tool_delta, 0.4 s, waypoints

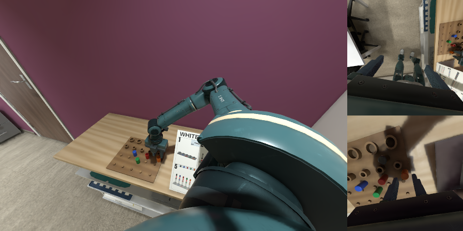R -88 561 397, 0 100 0, 95 0 -31, 36. L -373 186 26, 0 100 0, 61 0 79, 110. Base. Head -52 36. Camera 629, 0 59 81, 100 0 0

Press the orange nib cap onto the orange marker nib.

R501500537 L500500500 B500500500
